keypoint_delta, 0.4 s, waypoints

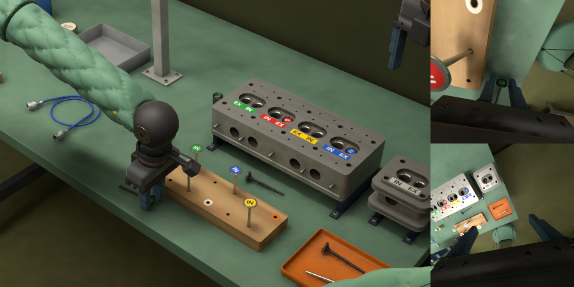R 336 614 927, 0 100 0, 62 0 -78, 110. L -114 1023 1077, -8 99 6, -61 0 -80, 29. Camera 1040, 1 63 78, 100 -2 0

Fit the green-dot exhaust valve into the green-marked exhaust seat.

R500500500500500501500501501 L499492505522501518487501473
